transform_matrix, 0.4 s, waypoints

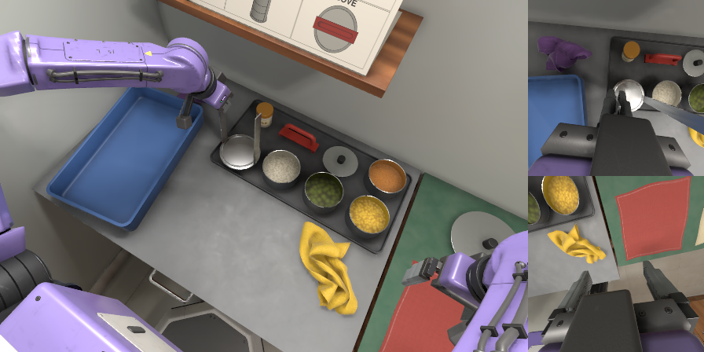R 438 -313 257, 0 0 -100, 0 -100 0, 94. L 595 258 193, 42 -2 -91, -6 -100 -1, 7. Base. Camera 219 -79 798, 40 22 -89, 55 -84 4
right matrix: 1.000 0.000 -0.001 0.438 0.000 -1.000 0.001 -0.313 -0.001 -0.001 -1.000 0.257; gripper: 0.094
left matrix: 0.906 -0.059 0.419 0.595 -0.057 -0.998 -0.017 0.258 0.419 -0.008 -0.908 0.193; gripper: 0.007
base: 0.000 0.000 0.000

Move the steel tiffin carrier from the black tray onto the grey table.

right matrix: 0.993 -0.116 0.003 0.460 -0.116 -0.993 0.000 -0.232 0.003 -0.001 -1.000 0.232; gripper: 0.020
left matrix: 0.756 -0.554 0.349 0.557 -0.502 -0.833 -0.235 0.227 0.420 0.003 -0.907 0.199; gripper: 0.000
base: 0.000 0.000 -0.001
